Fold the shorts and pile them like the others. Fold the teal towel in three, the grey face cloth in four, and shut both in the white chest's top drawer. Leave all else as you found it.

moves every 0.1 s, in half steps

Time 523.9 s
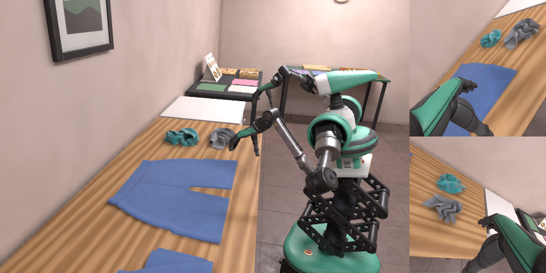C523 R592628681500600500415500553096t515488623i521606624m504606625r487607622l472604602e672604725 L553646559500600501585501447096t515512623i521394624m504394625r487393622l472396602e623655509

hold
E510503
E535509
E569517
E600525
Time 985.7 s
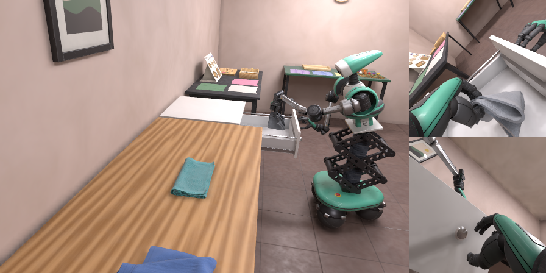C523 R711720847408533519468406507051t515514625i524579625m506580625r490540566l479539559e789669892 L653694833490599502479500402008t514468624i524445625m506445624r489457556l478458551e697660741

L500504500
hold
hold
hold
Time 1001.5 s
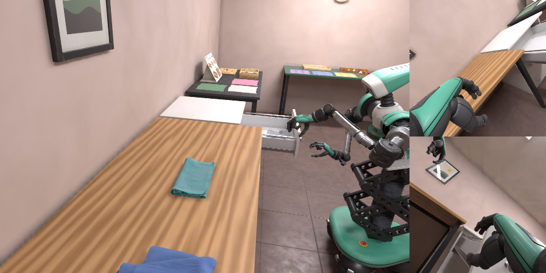C523 R695720713408533519468406507051t515514625i524579625m506580625r490540566l479539559e773669757 L631651629475596516581530449044t515483625i524424625m506424625r490460566l479461559e696635533

B500561500
B500557500
B500552500
B500547501
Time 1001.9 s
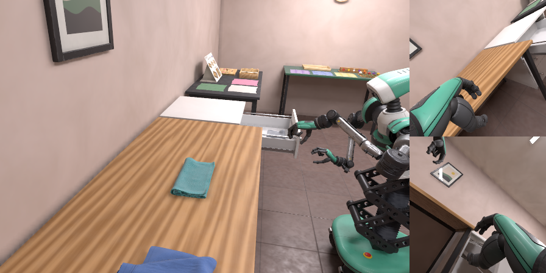C523 R690720690408533519468406507051t515514625i524579625m506580625r490540566l479539559e768669735 L626651605475596516581530449044t515483625i524424625m506424625r490460566l479461559e691635510

B500542500
B500537500
B500531500
B500525500
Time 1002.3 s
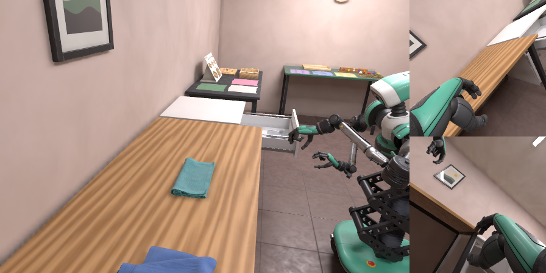C523 R686720674408533519467406507051t515514625i524579625m506580625r490540566l479539559e764669720 L623651590475596516581530449044t515483625i524424625m506424625r490460566l479461559e688635495

B500519500
B500512500
B500506500
hold
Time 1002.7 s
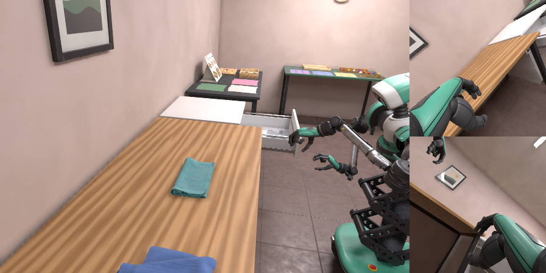C523 R685720669408533519467406507051t515514625i524579625m506580625r490540566l479539559e763669714 L622651585475596516581530449044t515483625i524424625m506424625r490460566l479461559e686635489

hold
hold
hold
hold
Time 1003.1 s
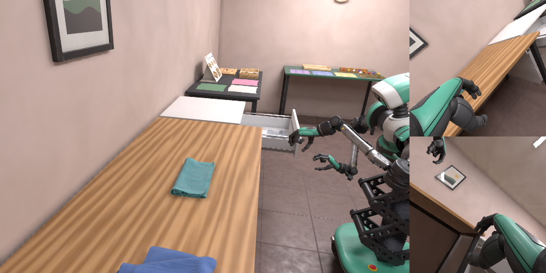C523 R685720669408533519468406507051t515514625i524579625m506580625r490540566l479539559e763669714 L622651585475596515581530449044t515483625i524424625m506424625r490460566l479461559e686635490

R498498502
R491496508500504500500
R479490517502510498500
R467484528502514498500
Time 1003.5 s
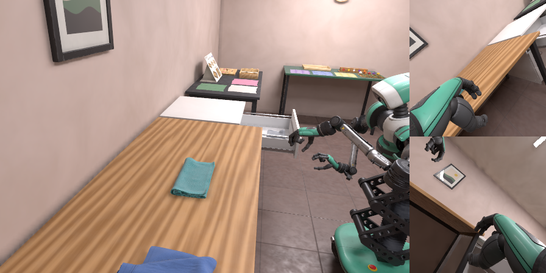C523 R683719671408534522467406508051t515514625i524579625m506580625r490540566l479539559e763669714 L622651585475596515581530449044t515483625i524424625m506424625r490460566l479461559e686635490

R457478538501520496500e485490507
R450472545501524494500e479488509
R442466553500528492500e477484509
R437458559498530490500e479482509
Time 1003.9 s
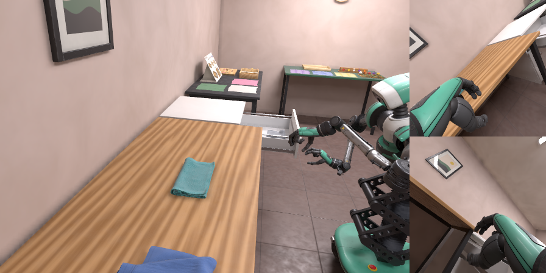C523 R673714680414537536465407512051t515514625i524579625m506580625r490540566l479539559e759667716 L622651585475596516581530449044t515483625i524424625m506424625r490460566l479461559e686636490

R437450561496532489500e477480509
R439446560495532487500e476476511
R439440558492532483500e476472511
R442432551488528482500e476470511
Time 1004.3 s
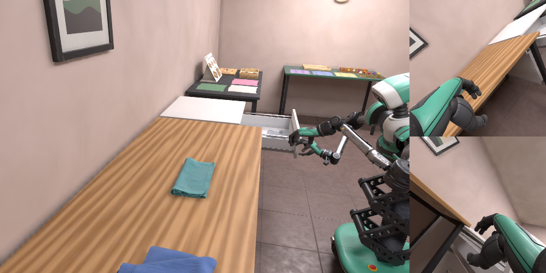C523 R661704694428546552461411524051t515514625i524579625m506580625r490540566l479539559e755662718 L622651585475596515581530449044t515483625i524424625m506424625r490460566l479461559e686635490

R449428540483524479500e476466511
R457428530482520475500e478464513
R461424517482514473500e480462511
R468430503482506471500e481464508
